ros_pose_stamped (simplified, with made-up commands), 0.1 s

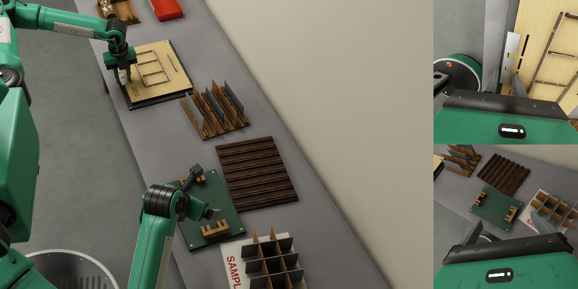R 564 -102 227, 40 50 -77, 77 -63 0, 110. L 361 623 35, 0 0 -100, 97 25 0, 30. Base. Camera 497 -943 1399, 9 66 -75, 99 -12 1
right_pose: {position: {x: 0.5638, y: -0.1023, z: 0.2266}, orientation: {x: -0.850, y: -0.403, z: -0.307, w: 0.146}}
right_gripper: {position: 0.1099}
left_pose: {position: {x: 0.3614, y: 0.6234, z: 0.0348}, orientation: {x: 0.611, y: 0.792, z: 0.001, w: 0.000}}
left_gripper: {position: 0.0305}
base: {forward: 0.0000, left: 0.0000, turn_left: 0.000}

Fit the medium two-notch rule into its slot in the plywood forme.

right_pose: {position: {x: 0.5642, y: -0.1020, z: 0.2266}, orientation: {x: -0.850, y: -0.403, z: -0.307, w: 0.146}}
left_pose: {position: {x: 0.3600, y: 0.6242, z: 0.0433}, orientation: {x: 0.611, y: 0.792, z: 0.002, w: 0.006}}
left_gripper: {position: 0.0306}
base: {forward: -0.0001, left: 0.0000, turn_left: 0.000}
